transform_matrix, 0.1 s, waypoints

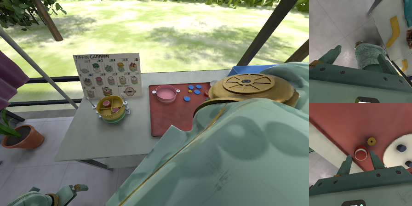R 33 -498 852, 1 0 -100, 30 -95 0, 54. L 343 218 769, 0 0 -100, 0 -100 0, 110. Base. Head -50 52. Camera 109 -58 1385, 40 -47 -78, -76 -65 0
right matrix: 0.953 0.303 0.006 0.033 0.303 -0.953 -0.003 -0.498 0.004 0.005 -1.000 0.852; gripper: 0.054
left matrix: 1.000 0.000 -0.001 0.343 0.000 -1.000 0.000 0.218 -0.001 0.000 -1.000 0.769; gripper: 0.110
base: 0.000 0.000 0.000
head: -0.866 0.899

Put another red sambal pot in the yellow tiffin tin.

right matrix: 0.955 0.295 0.007 0.032 0.295 -0.955 0.001 -0.499 0.007 0.001 -1.000 0.842
left matrix: 1.000 0.000 0.000 0.343 0.000 -1.000 0.000 0.218 0.000 0.000 -1.000 0.770
